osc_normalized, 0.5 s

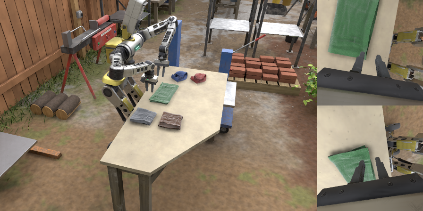R 285 -213 848, -3 10 -99, -100 3 3, 30. L 289 38 849, 2 -38 -93, -100 3 -3, 30. Base. Camera 831 -1738 1803, -25 79 -56, 95 30 1

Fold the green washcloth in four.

[0.026, 0.042, -0.004, -0.003, -0.015, 0.206, -0.82, 0.091, 0.033, 0.025, 0.000, 0.000, 0.000, 0.19, 0.000, 0.000, 0.000]
